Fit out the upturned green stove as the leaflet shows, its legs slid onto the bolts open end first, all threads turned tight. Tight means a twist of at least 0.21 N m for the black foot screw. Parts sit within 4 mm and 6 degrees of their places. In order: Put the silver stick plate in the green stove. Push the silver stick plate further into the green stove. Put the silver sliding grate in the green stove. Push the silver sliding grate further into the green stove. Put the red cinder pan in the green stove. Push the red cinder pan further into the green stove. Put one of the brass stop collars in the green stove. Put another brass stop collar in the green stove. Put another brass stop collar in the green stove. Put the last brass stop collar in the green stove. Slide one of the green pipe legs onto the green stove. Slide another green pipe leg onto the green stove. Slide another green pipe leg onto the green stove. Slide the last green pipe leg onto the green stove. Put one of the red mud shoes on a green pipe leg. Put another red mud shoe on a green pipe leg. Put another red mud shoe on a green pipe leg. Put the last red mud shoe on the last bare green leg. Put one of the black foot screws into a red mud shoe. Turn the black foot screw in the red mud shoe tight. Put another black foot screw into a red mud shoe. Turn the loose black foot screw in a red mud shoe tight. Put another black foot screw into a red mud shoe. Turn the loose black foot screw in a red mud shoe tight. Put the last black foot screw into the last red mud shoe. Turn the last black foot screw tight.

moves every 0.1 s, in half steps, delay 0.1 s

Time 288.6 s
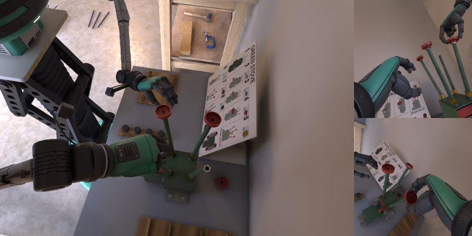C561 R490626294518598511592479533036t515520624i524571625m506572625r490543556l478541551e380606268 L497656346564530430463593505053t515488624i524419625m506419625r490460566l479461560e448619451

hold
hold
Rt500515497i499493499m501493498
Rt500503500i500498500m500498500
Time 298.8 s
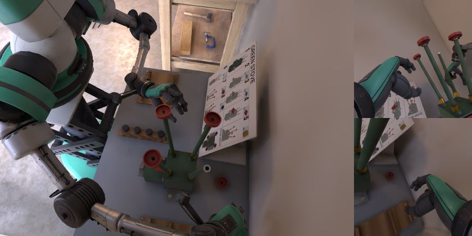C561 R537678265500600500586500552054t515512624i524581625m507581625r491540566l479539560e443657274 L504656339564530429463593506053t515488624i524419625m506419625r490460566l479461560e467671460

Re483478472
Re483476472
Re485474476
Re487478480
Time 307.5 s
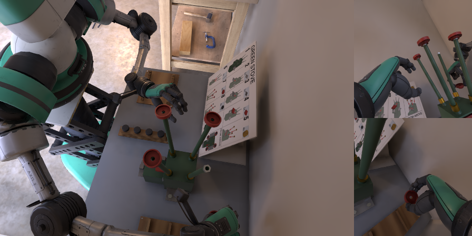C561 R532678266497600509593500538036t515521624i525571625m506572625r489542556l478542551e433652264 L504656339564530429463593506053t515488624i524419625m506419625r490460566l479461560e467672460

hold
hold
hold
R500494500 L500500500
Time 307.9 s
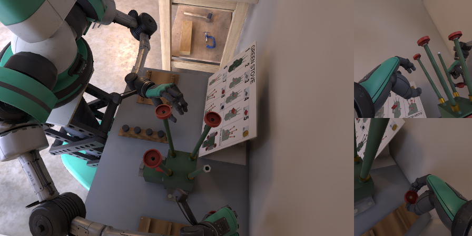C561 R532678266496600509593500538036t515521624i525571625m506572625r489542556l478542551e433652264 L504656339564530429463593506053t515488624i524419625m506419625r490460566l479461560e467672460

R500488500e500492504 Le494492500
R500486500e500488506 Le492486500
R498482500e500484508 L498500502e490482500
R498482502e500484508 L498504502500500502500e490482500
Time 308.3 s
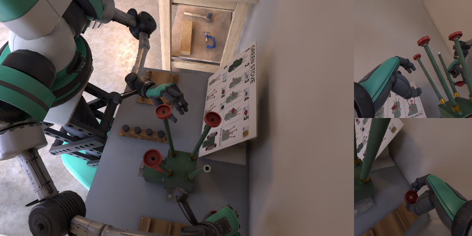C561 R532675266496600509593500538036t515521624i525571625m506572625r489542556l478542551e434650266 L504656339564530429463593505053t515488624i524419625m506419625r490460566l479461560e466669460

R500476502500498498500e500478508 Le490478500
R500474500e500474508 L500502500e488476498
R500470500e500470508 Le488474498
R498468500e500466508 L498502500e488470498
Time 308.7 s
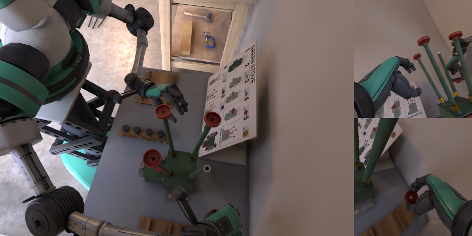C561 R532669266497600509592499538036t515521624i525571625m506572625r489542556l478542551e434644267 L504656339564530429462592505053t515488624i524419625m506419625r490460566l479461560e464664460

R498466500e500464510 Le486468498
R500462500e500460510 Le486466496
R500462502e502458510 Le486464496
R500460500498502500500e500456510 Le486464494
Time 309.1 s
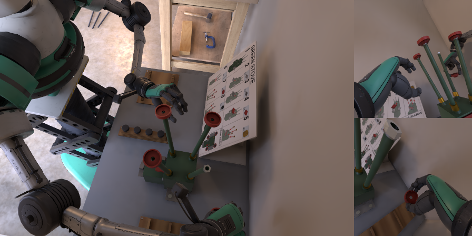C561 R532661266497600509592499538036t515521624i525571625m506572625r489542556l478542551e434635269 L504656339564530429462592505053t515488624i524419625m506419625r490460566l479461560e461657459

R500458500e500456510 Le486462492
R500458500e502454510 L498502500e488462492
R500456500e502454510 Le488462492
R500454502e502454510 Le488464490
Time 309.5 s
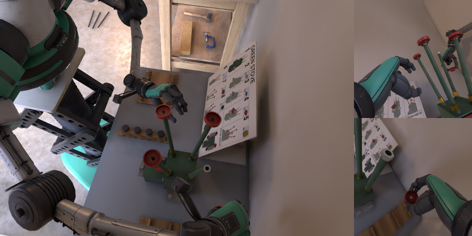C561 R532652266497600509593500538036t515521624i525571625m506572625r489542556l478542551e435625272 L504656339564530429462592505053t515488624i524419625m506419625r490460566l479461560e458648458

R500454502e502454510 Le488464490
R498456500e502452508 Le490464488
R498454500e502452508 Le490464488
R500456500t503523494i498488498r500501500e504452508 L498500500e490464486
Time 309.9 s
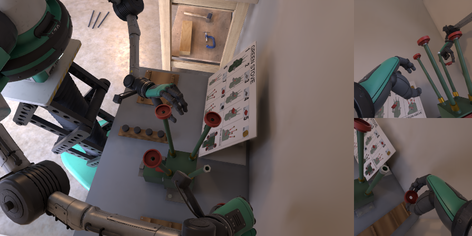C561 R532641266497600509593500538036t515521624i525571625m506572625r489542556l478542551e435615273 L504656339564530429462592505053t515488624i524419625m506419625r490460566l479461560e456641455

R500456500e504452508 Le492464486
R500456500e502454508 Le492464486
R500460500e502454508 L498500500e492466484
R500462502e502454506 Le492466484
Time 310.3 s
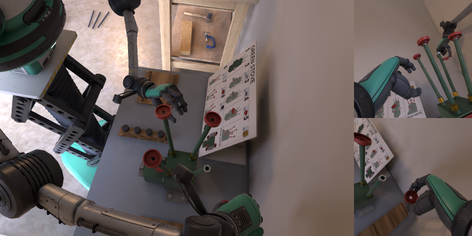C561 R532633266497600509593500538036t516520624i524571626m506572625r490543556l478542551e435605275 L504656339564530429462592505053t515488624i524419625m506419625r490460566l479461560e454633452

R500462500e502456506 Le491466482
R498464500e502458506 Le491466482
R498468500e502458506 Le491466480
R500470500e502462506 Le491470482
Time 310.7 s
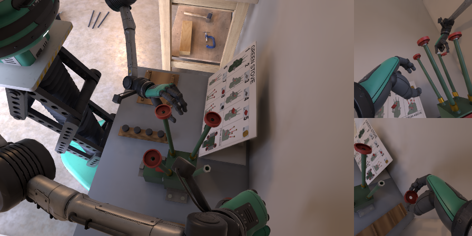C561 R532625266497600509593500538036t516520624i524571626m506572625r490543556l478542551e436596276 L504656339564530429462592505053t515488624i524419625m506419625r490460566l479461560e452625448

R500474500e504470506 Le494476484
R500478502e502476504 L498500502e496482488
R500478500e502478502 Le496484490
R500480500500500500500e502482502 L500498500
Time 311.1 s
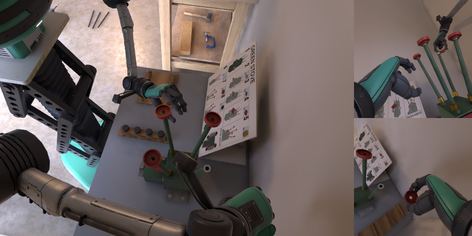C561 R532620266497600509593500538036t516520624i524571626m506572625r490543556l478542551e436590277 L504656339564530429462592505053t515488624i524419625m506419625r490460566l479461560e450621444

R498484500t501524494i498488497e504488502 L500498500
R498488500e502492500
R500490502e504494502
hold
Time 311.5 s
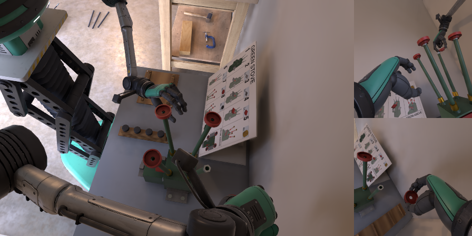C561 R532617266497600509593500538036t515520624i524571626m506572625r490543556l478542551e436588278 L504656339564530429462592505053t515488624i524419625m506419625r490460566l479461560e450619443

hold
hold
hold
hold
R490498514512502498500
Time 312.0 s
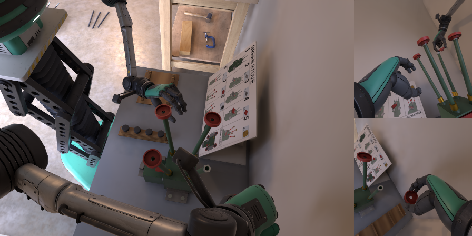C561 R532617266497600509593500538036t515520624i524571626m506572625r490543556l478542551e436588278 L504656339564530429462592505053t515488624i524419625m506419625r490460566l479461560e450619443

R481498529526506495500
R473500539538510493500
R469500545544512491500
R467508547544512491500
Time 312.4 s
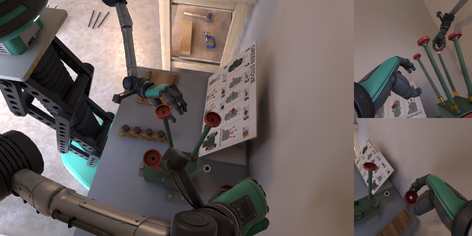C561 R527618275503594533594486530036t515520624i524571626m506572625r490543556l478542551e428598277 L504656339564530429462592505053t515488624i524419625m506419625r490460566l479461560e450619443

R469516545538510493500
R479522531526506497500t500524494
R488522516512502500500
R496514506504500500500
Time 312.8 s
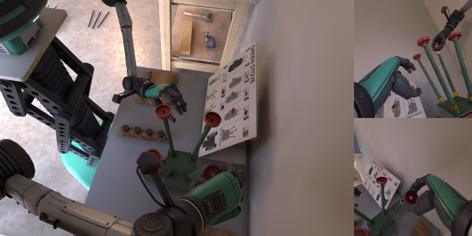C561 R523621282509586550595478522036t514520624i524571626m506572625r490543556l478542551e421607279 L504656339564530429462592505053t515488624i524419625m506419625r490460566l479461560e450619443

hold
hold
R500498500
Rt503524494
R498500504
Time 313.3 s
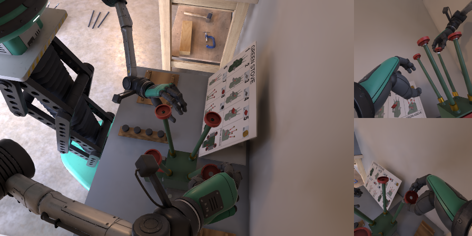C561 R523622283509586551595478522036t513521624i524570626m506572626r490543556l478542551e420607280 L504656339564530429462592505053t515488624i524419625m506419625r490460566l479461560e450619443

R494502508
R494502510
R494500510500500498500
R494502510
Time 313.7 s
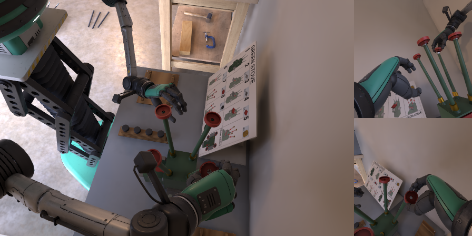C561 R522623285509585551595477521036t514520624i524571626m506572625r490543556l478542551e419609280 L504656339564530429462592505053t515488624i524419625m506419625r490460566l479461560e450619443

R494502510
R494504510
R496506508
R502504506500500502500
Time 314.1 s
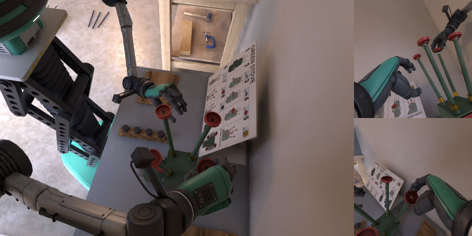C561 R521624287509585551595477522036t514520624i524571626m506572625r490543556l478542551e417610280 L504656339564530429462592505053t515488624i524419625m506419625r490460566l479461560e450619443

R506504504498498508500
R508502502494498516500
R508502502493496522500
R508504504493494526500t504524494
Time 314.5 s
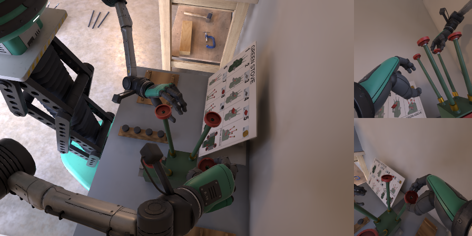C561 R522625287499587549596488524036t514520624i524571626m506572625r490543556l478542551e422606280 L504656339564530429462592505053t515488624i524419625m506419625r490460566l479461560e450619443

R508504504493494526500
R506502504493496522500
R502500502494498516500
hold
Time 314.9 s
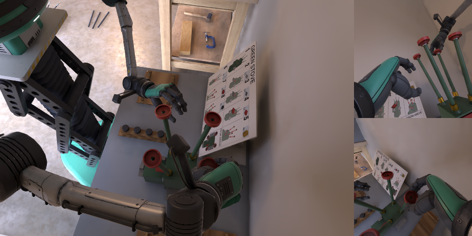C561 R523626287483588544596505527036t515520625i524571626m506572625r490543556l478542551e430600280 L504656339564530429462592505053t515488624i524419625m506419625r490460566l479461560e450619443

hold
Rt501519495i499490497m500491497
R500500500t500507499i499496499m500496499
Rt500499500i500501500m500501500
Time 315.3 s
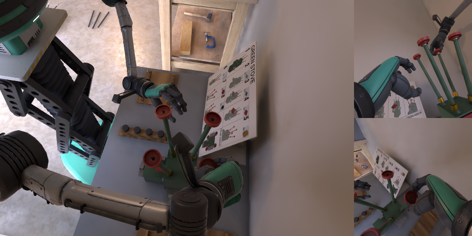C561 R523626287482588544596506527037t515520624i524571625m506572625r490543556l478542551e430600281 L504656339564530429462592505053t515488624i524419625m506419625r490460566l479461560e450619443

Rt500499500
Rt500499500i500502500m500502500
Rt500499500i500502500m500502500
Rt501496500i500506500m500505500r500500501l500500501
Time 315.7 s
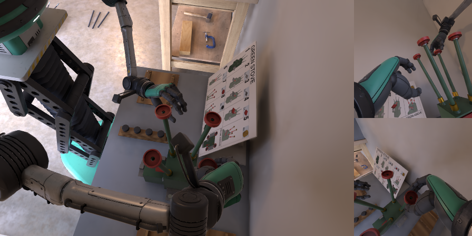C561 R523626287482588544596506527041t515517625i524573625m506574626r490543556l478542551e430600281 L504656339564530429462592505053t515488624i524419625m506419625r490460566l479461560e450619443

Rt500493500i500509500m500508500r500498503l500498504
Rt500495500i500507500m500506500r500499503l501497504
Rr500498506l500499504
Rl500500502
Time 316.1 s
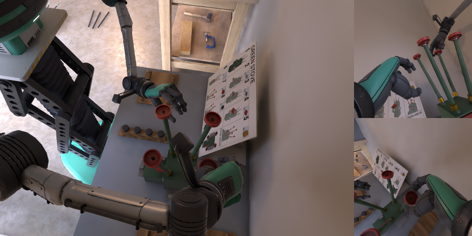C561 R523626287482588544596506527054t515512625i524581625m506581626r490541560l478539555e430600281 L504656339564530429462592505053t515488624i524419625m506419625r490460566l479461560e450619443

Rr500500504l500500502
Rr500500502l501500502
Rt500501500r500500502
Rl501500502
R500498500t500502500i500498500m500497500r500500502l501499502 L502500502t500497500i500502500m500502500
R502486498t500503500r500500501 L524510511504496514500t500495500i500505500m500508500
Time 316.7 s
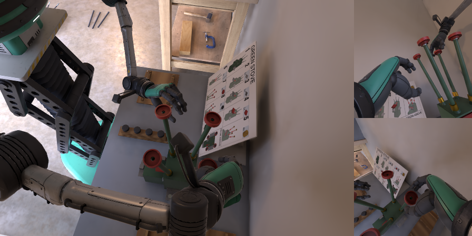C561 R523626287482588544596506527054t515512625i524581626m506581626r490541565l479539558e430600281 L504656339564530429462592505053t515487624i524419625m506419625r490460566l479461560e450619443

R502470496t501510499i499495500m500494499r500500499l500500499 L549524525511492534500t500495500m500505500
R500454498498500500500t500501500i500499500m500499500r500499500l500500501 L563532534511492550500t500496500i500505500m500505500
R492446502496500500500t500499500i500499500l500500501 L565538538510492560500t500496500i500505500m500504500
R461452523488500500500t499497500m500502500r500500501 L553534533506494562500t500496500
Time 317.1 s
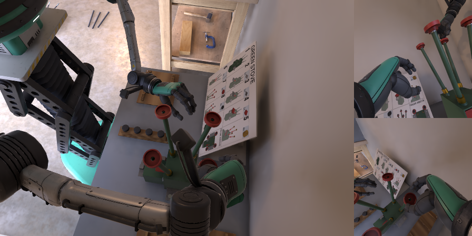C561 R523619287482588543596506527045t516517624i523578626m506577625r490540566l479539559e431598279 L515663345556552435438578509042t515482624i524425625m506425625r490460566l479461560e452616449

R425466546478500503500 L537526523500498560500t500496500i500503500e519478525
R400478561476498499500 L522518509490502560500m500502500e525474517
R388486567478494493500 L512510500482506561500t500490498i499505499m500505499r500500498l500499498e526472511
R388502565485488480500 L508498488474508557500t500497500i499501500m500501500r500501500l500499500e524474505
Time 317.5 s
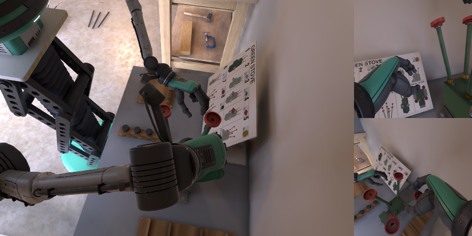C561 R506612297484594529596509526048t515516624i524578626m506578625r490540566l479539560e414605273 L521669348527569433409542507034t515478624i524429625m506429625r490460566l479461560e456611453

R394520559497478466500 L503486478467508553500t500501500i500499500m500499500e518482497
R403534551507470458500e361564532 L501476468461510549500r500500501l500500501e504500490
R413544539515466452500e362568566 L501462462455510543500e489516482
R425552530521464449500e370558582 L505450460447508538500
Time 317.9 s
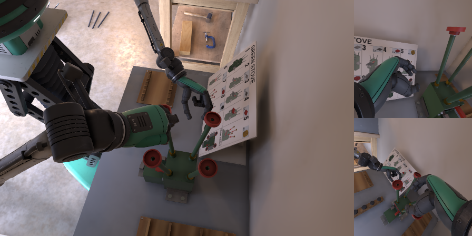C561 R485617309506596526589483542048t515515624i524578626m506579625r490540566l479539560e385617279 L520665342496553415400506508032t515477624i524429625m506429625r490460566l478461559e457611451

R435558524521462449500e391542589 L513436462441506532500
R445570524521462449500 L521430467439504526500
R451584529519462449500 L527424475439502520500
R465600539513466460500 L523434475446500516500
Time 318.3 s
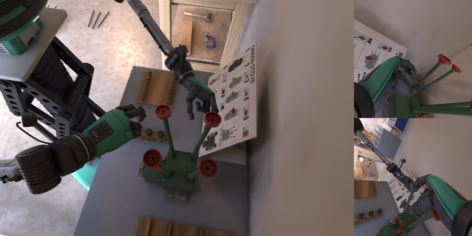C561 R471633317533582547556443560048t515515624i524578626m506579625r490540566l479539560e365625298 L524646333484503401402488516033t515477624i524429625m506429625r490460566l478461559e452618441

R485610550501474476500 L511456466466498509500
R510614558488484494500 L501478466484498504500
R530610559476496513500 L499492482
R542606559469506523500
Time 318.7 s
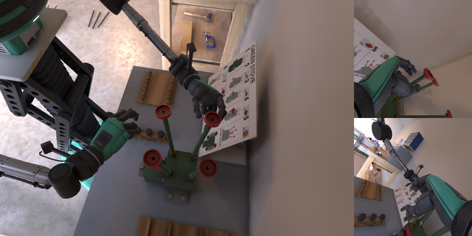C561 R472657328532583546544444570048t515515624i524578626m506579625r490540566l479539560e368628304 L525639327484486402403486517033t515477624i524429625m506429625r490460566l478461559e450619433

R546604559465508527500e546516513
R548604559465510529500e559520522
R550604559465510527500e567518530
R552606559465510527500e577514534
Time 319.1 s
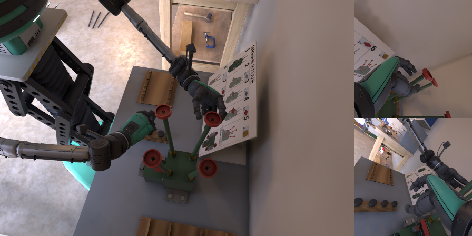C561 R481678339518595525555469577048t515515624i524578626m506579625r490540566l479539560e380632309 L526639327485486402403486517033t515477624i524429625m506429625r490460566l478461559e450619433

R550604559465510527500e589506517
R541594549471508521500e586498500
R525572527482506511500e560494496
R510546510492504504500
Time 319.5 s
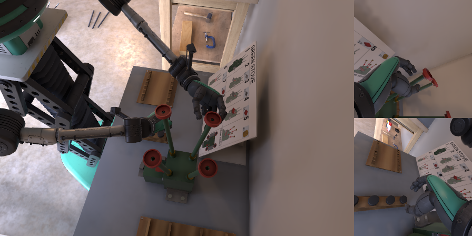C561 R490702349500600501563499578048t515515624i524578626m506579625r490540566l479539560e398632311 L526639327485487402403486517033t515477624i524429625m506429625r490460566l478461559e450619433

R502520502
hold
hold
L500498500
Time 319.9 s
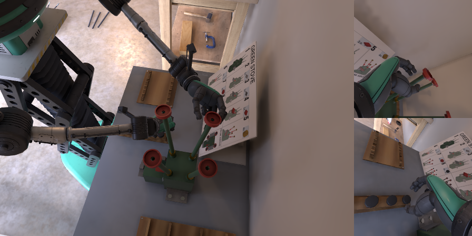C561 R490705350500600500563500577048t515515624i524578626m506579625r490540566l479539560e399632312 L525639327485487402403486517033t515477624i524429625m506429625r490460566l478461559e450619433

hold
hold
R502500498
hold
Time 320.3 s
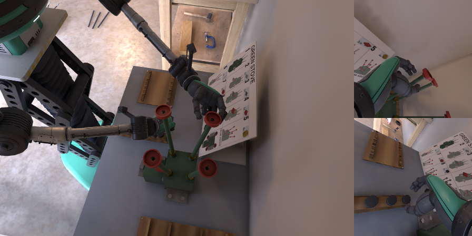C561 R490705349500600500563500577048t515515624i524578626m506579625r490540566l479539560e399632312 L526638327485487402403486517033t515477624i524429625m506429625r490460566l478461559e450619433

hold
hold
R496514500498502500500 L502498490
R494526498 L501496482
R494530498e506498494 L501496474
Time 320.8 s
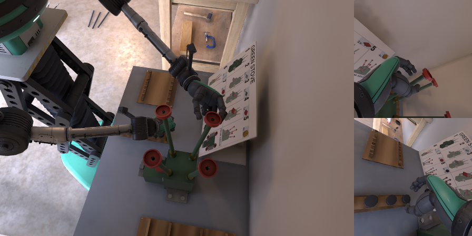C561 R490708349500600500564500577048t515515624i524578626m506579625r490540566l479539560e399632312 L526638325485486402403486517033t515477624i524429625m506429625r490460566l478461559e451619431

R498526498e512496486 L499496470
R498518498e510496490 L497496468
L495496470
L495494476
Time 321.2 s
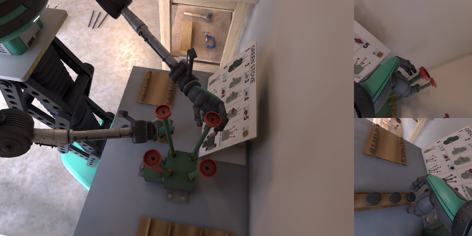C561 R489711349500600500564500577048t515515624i524578626m506579625r490540566l479539560e401631310 L526637319485486402403486517033t515477624i524429625m506429625r490460566l478461559e451618426

L495496482
L498498490
hold
hold
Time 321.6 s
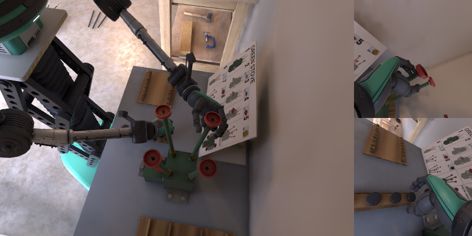C561 R489711349500600500564500577048t515515624i524578626m506579625r490540566l479539560e401631310 L525637316485487402402486517033t515477624i524429625m506429625r490460566l478461559e451617423

hold
hold
L500500500
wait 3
Rt500506500i500494500m500494500 Lt500495500i500504500m500504500
Rt500511500i500488500m500489500
Rt500512500i500488500m500488500 Li500504500m500504500
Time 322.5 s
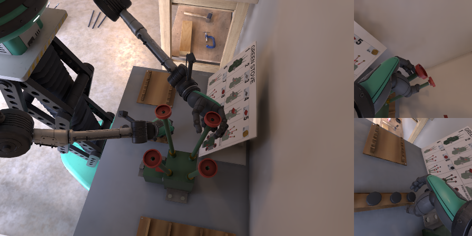C561 R489711349500600500564500577037t515520624i524572626m506573625r490540566l479539560e401631310 L525637316485487402402486517027t515474624i524432625m506432625r490460566l478461559e451617423

Rt500511500i500492500m500489500 Lt500497500i500504500m500504500
Rt500503500i500494500m500495500 Lt500497500i500504500m500504500
Rt501505499i500496499m500497499 Lt500497500i500504500m500504500
R498500500t502522492i498488496m499490495r500500497l500501498 Lt500497500i500504500m500505500
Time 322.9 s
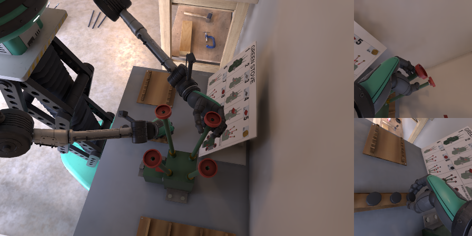C561 R489711349500600500564500577024t515526625i524565626m506566626r490540566l479539560e401631310 L525637316485487402402486517020t515471624i524436625m506436625r490460566l478461559e451617423

Rt505538483i497482493m499483491l501500497 Lt500497500i500504500m500504500
Rt505541480i497480492m499481490r500500497l501500497 Lt499497500i500504500m500505500
Rt505541480i497478491m499479490r500500497l501501498 Lt499497500i500504500m500505500
Ri497477491m499478490r500500497l501501498 Lt500496500i500505500m500505500
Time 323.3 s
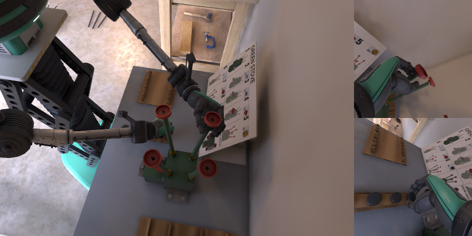C561 R489711349500600500564500577020t516530624i524564625m506565625r490540563l479539557e401631310 L525637316485487402402486517011t515468624i524440625m506442625r490460566l478461559e451617423

Rt504539481i496478491r500500497l500500498 Lt500496500i500505500m500505500
Rt504536483i495480492m501480491r500500497l500500498 Lt500496500i500505500m500505500
Rt503532486i495485494m502483492l500500498 Lt500496500i500505500
Rt502527489i497487495m502485494r500501497l500501498 Lt500496500i500504500
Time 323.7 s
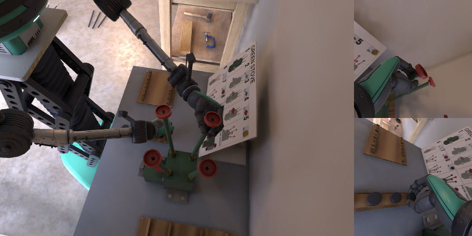C561 R489711349500600500564500577019t516530624i525562625m505565625r490540560l479540554e401631310 L525637316485487402402486517001t515463624i524446625m506448625r490460566l478461559e451617423

Rt501519494i497491497m501489496l500501498 Lt500496500
Rt500516495i497492497m500490496r500501498l500501498 Lt500499500
Rt500515496i497492498m500491497r500501498 Lt502485494i497509496m500507496r500500499l501500499
Ri498492498l500501499 Lt504470484i495517492m499514491r500500497l501500497
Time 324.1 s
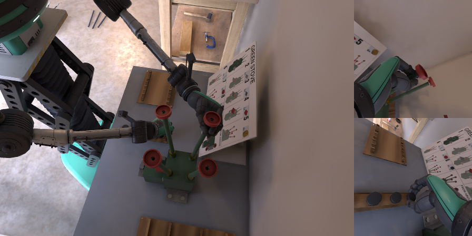C561 R489711349500600500564500577020t515529624i524563625m506565626r490541557l478541552e401631310 L525637316485487402402486517000t515461625i524448626m506449625r490460566l478461559e451617423

Rt501519494i498491497m500489495r499501499 Lt506461476i494521489m498519488
Rt502522493i498490497m500487495r499502500 Lm498516489r500500497
R500490500 L502502504i496521489r500500497l501500498
R500472500i497489497r500501500 L504502508m499511493l501499498
